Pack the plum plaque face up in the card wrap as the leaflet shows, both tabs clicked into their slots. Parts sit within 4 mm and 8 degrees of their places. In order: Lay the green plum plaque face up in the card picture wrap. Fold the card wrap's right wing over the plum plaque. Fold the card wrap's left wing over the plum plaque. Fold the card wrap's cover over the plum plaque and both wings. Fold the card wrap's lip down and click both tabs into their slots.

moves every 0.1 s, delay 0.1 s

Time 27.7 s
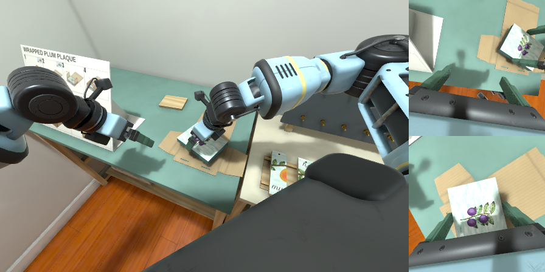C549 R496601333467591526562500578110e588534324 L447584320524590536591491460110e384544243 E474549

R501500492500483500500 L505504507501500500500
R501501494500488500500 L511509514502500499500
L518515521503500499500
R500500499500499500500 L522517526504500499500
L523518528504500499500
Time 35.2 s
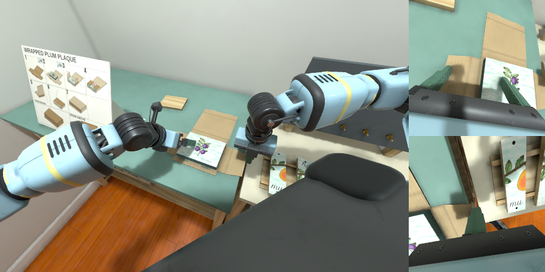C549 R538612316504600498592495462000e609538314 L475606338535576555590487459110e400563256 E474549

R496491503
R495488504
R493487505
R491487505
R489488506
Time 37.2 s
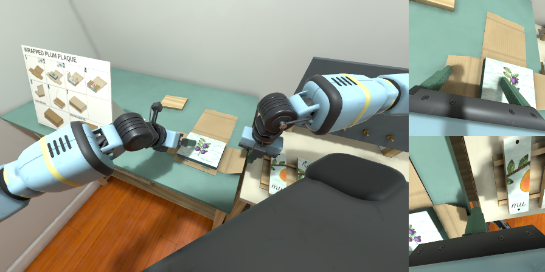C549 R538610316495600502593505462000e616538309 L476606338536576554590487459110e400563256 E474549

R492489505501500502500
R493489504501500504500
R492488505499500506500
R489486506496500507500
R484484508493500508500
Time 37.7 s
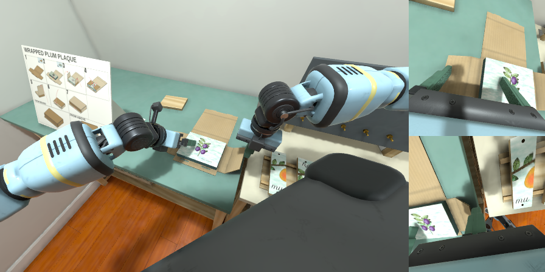C549 R534604318488599501592511462000e615537309 L476606338536576554590487459110e400563256 E474549

R480483510491499509500
R477484511489499508500
R476487511487499505500
R475492511486499503500e474494517
R474499512486499501500e470495519
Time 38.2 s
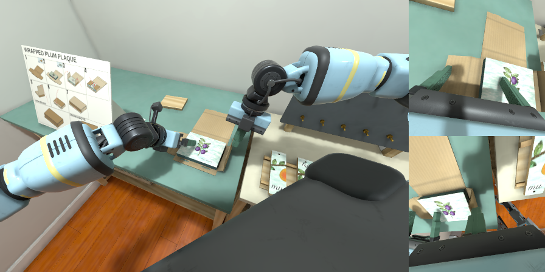C549 R523595323476595481591515461000e610535313 L476606338535576554590487459110e400563256 E474549

R475505512485498500500e466501520
R477511511486498500500e466506518
R481515509488498498500
R485518507491498496500
R491520505495499497500
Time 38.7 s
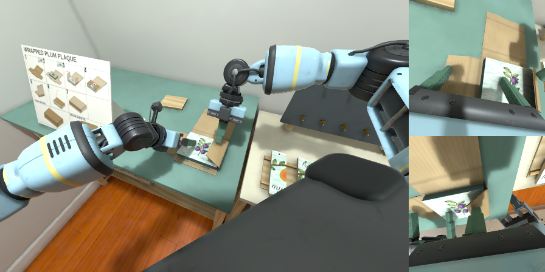C549 R510599328479587456592503462000e593536322 L476606338536576554590487459110e400563256 E474549

R497520502 L498515500
R501514501 L498505500
L497496500498500508490
L493492500493500509500
L489492501488500508487
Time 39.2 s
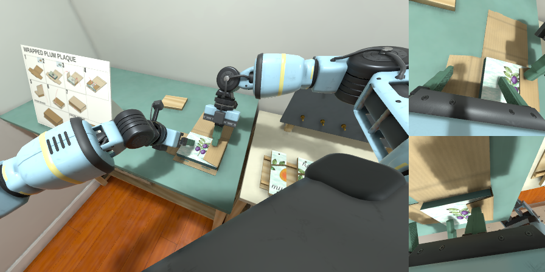C549 R509603329480586453593501462000e587539325 L475604337531580552591490460100e401561257 E474549

L487496500485501508500
L487500499484501508490
L487500499484501507500
L487499500484501507490
L487500500484501507500
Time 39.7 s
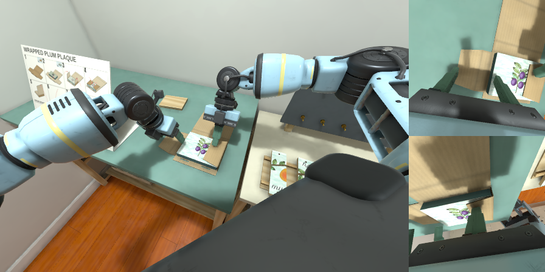C549 R509604329480586453593501462000e587539325 L468602337520594526592491461073e407553262 E474549

L488500499485500507491
L488502499485500507500
L488505500486501507500
L493513500491500504500e518500507
L497521500496500502500e508506502
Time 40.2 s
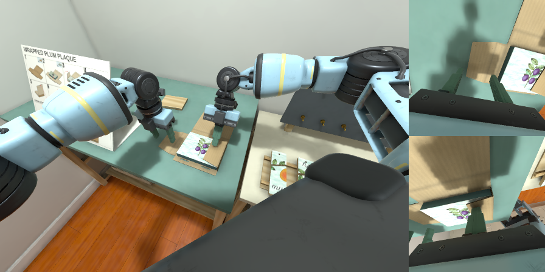C549 R509604329480586453593501462000e587539324 L461604336508600499592492462061e419549269 E474549

L499520500
L500514501
hold
hold
R502511501 L502502499
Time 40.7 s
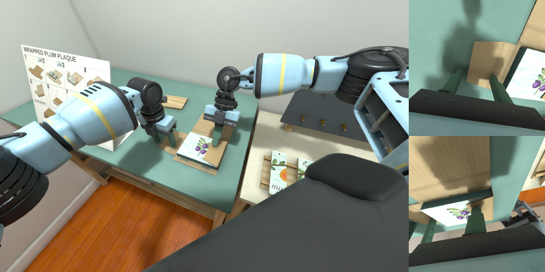C549 R509603329480586453593501462000e587539325 L461610336507600497592493462061e422551269 E474549

R502514501 L505501497
R502515501 L507501497
L507501498
L505500500
L504500500
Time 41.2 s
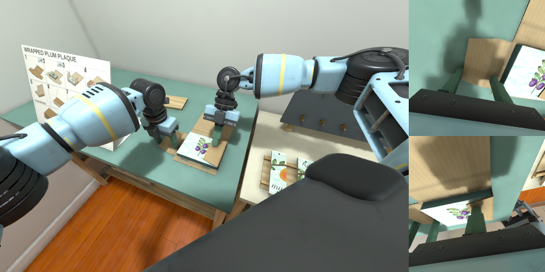C549 R509604329480586453593501462000e587539325 L463610334507600498592493463062e422551269 E474549

L504500500
L504500500499501499497
L504500500499501499497
L505501500
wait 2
L504499500
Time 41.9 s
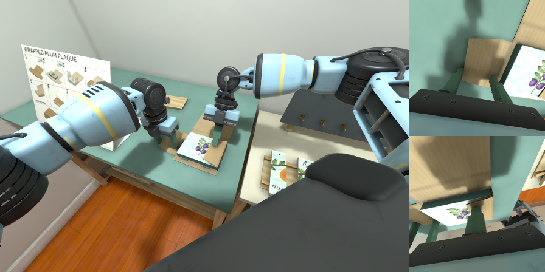C549 R509604329480586453593501462000e588539325 L463610334506600498592493462060e422551269 E474549

L504496500
L505492500
L506489499
L508488499
L510488498
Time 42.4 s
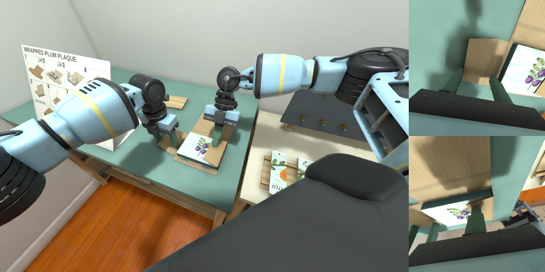C549 R509604329480586453593501462000e587539325 L464607334506600498592493462060e422550270 E474549

L512489497
L513491496
L515492496
L514494496
L503497500
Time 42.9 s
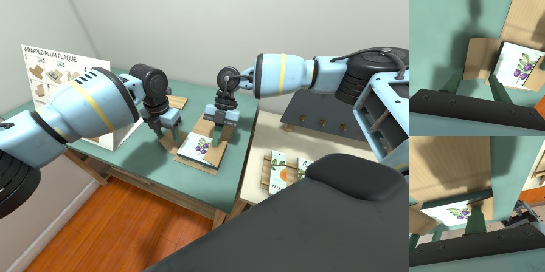C549 R509604329480586453593501462000e588539325 L467600333506600498592494462060e423546270 E474549

L492501505
L486509508e496502498
L485517508e496505498
L491523506500500499500e498511499
L497525503e500513499
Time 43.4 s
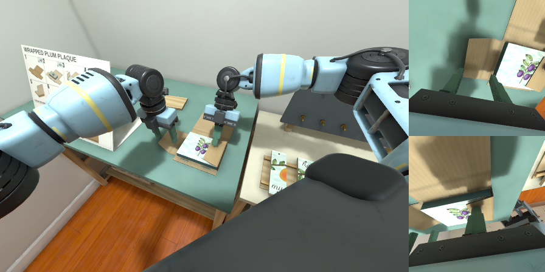C549 R509604329480586453593501462000e587539325 L464602334507600497592492462059e421547270 E474549

L500516502
L500506502
hold
hold
hold
hold
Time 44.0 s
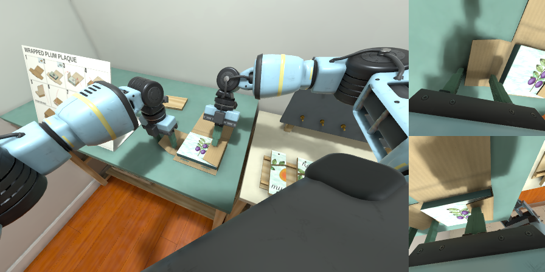C549 R509604329480586453593501462000e587539325 L463609335508600497592492462059e422551269 E474549

L500501503
L500502504
L500502503
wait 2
L503497500
L507493498
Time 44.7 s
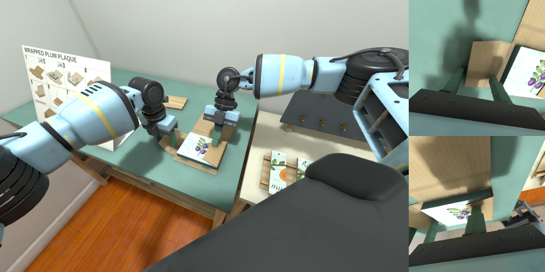C549 R509604329480586453593501462000e587539325 L463610335508600497592492462059e422551270 E474549

L507490498499500498500
L506488499498500496500
L508486498500500495500
L511484497503499494500
L516482495505499492500
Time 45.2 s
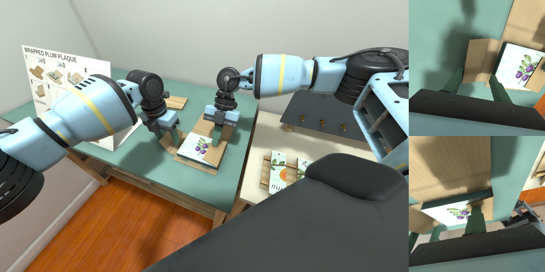C549 R509604329480586453593501462000e587539325 L466603334513599497592487462059e421549269 E474549

L519482493507500492504
L522484492509500494500e484494494
L524488491511499496503
L526494490512498499500
L527501490512498501500
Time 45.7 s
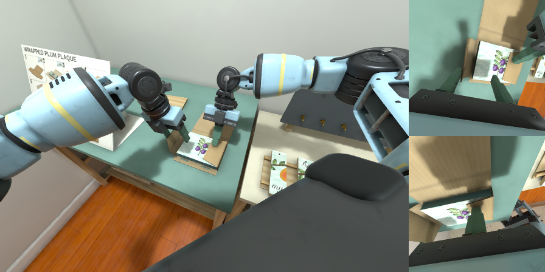C549 R509603329480586453593501462000e587539325 L477593329524596513590483461067e412546266 E474549

L527508491512499501500
L525514491512499501506
L520518493510498503500
L516521496508498505500
L509525499
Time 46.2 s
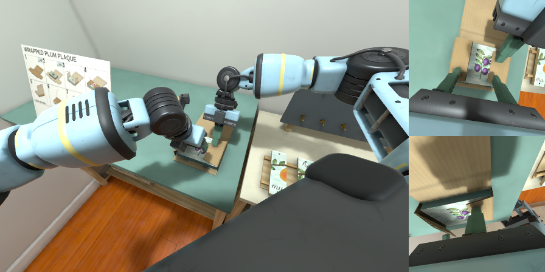C549 R509603329480586453593501462000e587539325 L491597323519591536592496461072e413548266 E474549

R502513500 L503526501501500501500
R502503501501501498500 L500517501
R503492503501502497500 L500514501500500500500e501503500
R504488510502507495500 L500514501503500499500
R504490518502512493500 L500513501507500497500
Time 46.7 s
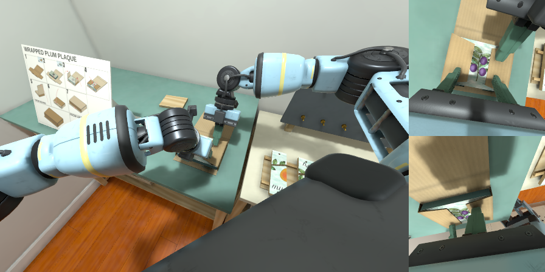C549 R509602329481587454592499461000e588538324 L494603322517590541592500462072e415550267 E474549

R504496522502514492500 L500513501508500496500
R504499523503515491500e494490501 L500513501508500496500
R505500524503515491500e493489501 L500513501508500497500
R505501524503515491500 L500513501508500497500
R505501523503516492500 L500513501504500498500
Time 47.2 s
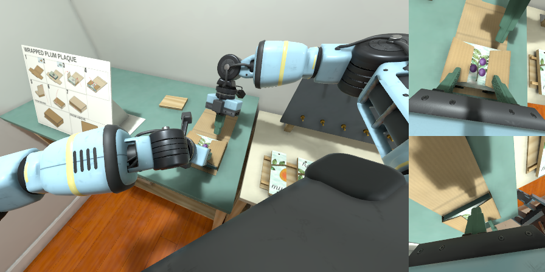C549 R511599340484591463578489438000e586533325 L493603322523579557592500462072e409554264 E474549

R504501522503516493500
R504502523504515493500
R504502523504516492500
R504501523503516493500
R505502523504516494500
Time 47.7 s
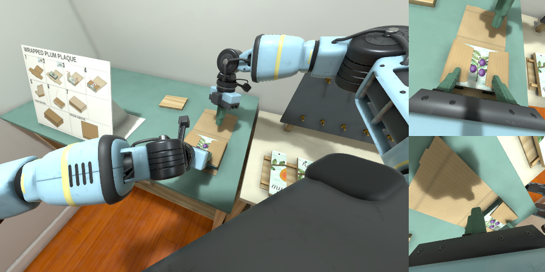C549 R514599352488596473553483417000e582531325 L493603322525575561592500462072e408556262 E474549

R505503522504516494500
R504503522504516494500
R504503523504516495500
R504503523504516495500
R504504523505516495500e489494501
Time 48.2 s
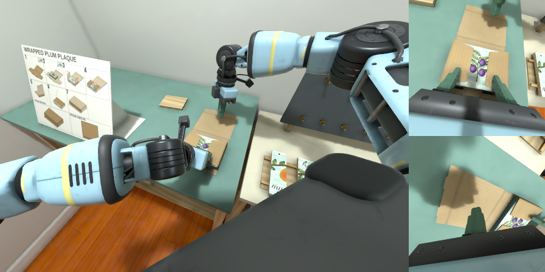C549 R516600364492598483523485404000e578530326 L493603322525575561592500462073e408556262 E474549

R504504523505517495500e490494500
R505503522505517496500e492498501
R505505522505516497500
R504504523505516497500
R504505523505517497500
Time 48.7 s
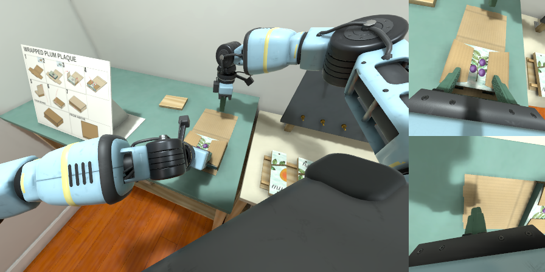C549 R519601376496600494490494401000e573528327 L493603322525575561592500462073e408556262 E474549

R504507522505517497500
R504510520505515497500
R503517514503509498500
R502523508502504499500
R500520504501502500500
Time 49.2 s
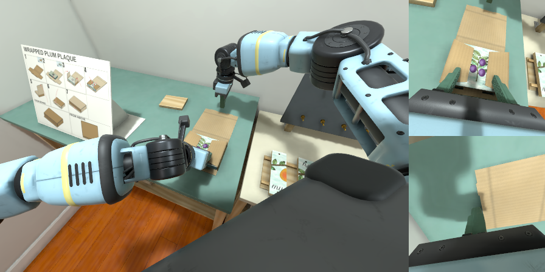C549 R521606386501600502464503407000e567531328 L494603322525575561592500462073e408556262 E474549

R500514502
R500507501
hold
hold
R502503499
R504501497
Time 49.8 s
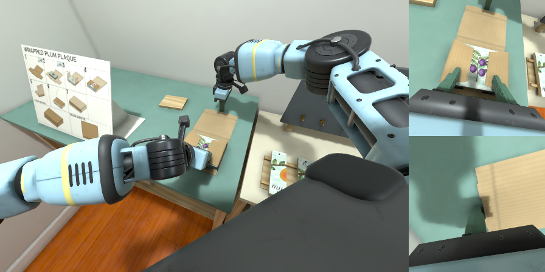C549 R521611387501600504462504408000e566534328 L493603322525575561592500462073e408556263 E474549

R502501494
R499501493
R498501495e505502500
Re504504500
R499501498
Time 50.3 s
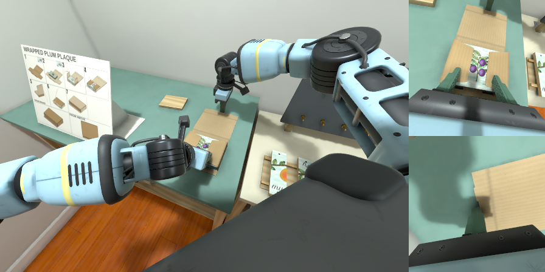C549 R521611384501600504462504408000e569533328 L494602322525575561592500462073e408556262 E474549

hold
hold
R499498498
R499494498
R499488497
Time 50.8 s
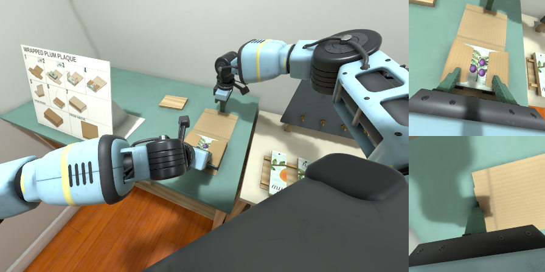C549 R521610384501600504462505408000e570534328 L493603322525575561592500462073e408556262 E474549

R498481497
R498475495
R497472493
R496471491
R495471489
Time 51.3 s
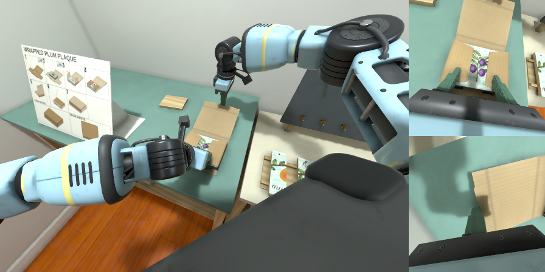C549 R520598382501600504462504408000e572528327 L494603322525575561592500462073e408556262 E474549

R495473487
R494474485
R493476484
R494481486 L500513501498500501504
R499499498 L500512502
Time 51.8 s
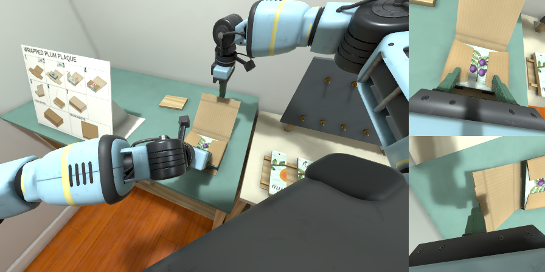C549 R517583374501600504462504408000e575520324 L494603322525575561592500462073e408556262 E474549

R505518512 L499511502
R507528518 L497509503
R506531517 L496507503
R506529516499500500500 L495507504
R506527515498500501500e490514505 L494507504
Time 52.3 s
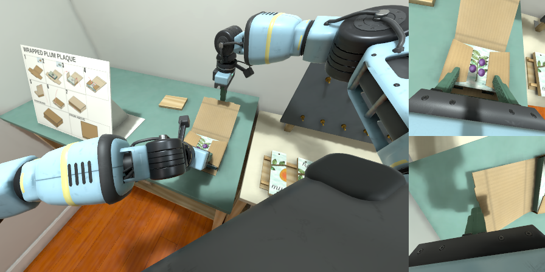C549 R520593380501600503462503408000e573525326 L493603321525575561592500462076e407556262 E474549

R504527513498500501500
R503528510498500501500
R501528505 L497509502
R500526502 L498511502
R499516501 L499512502
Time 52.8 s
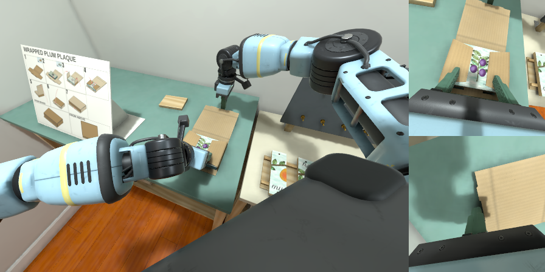C549 R522608385500600500462500408000e569533328 L493603322525575561592500461076e407556262 E474549

L499514502
hold
hold
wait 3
R501502502
hold
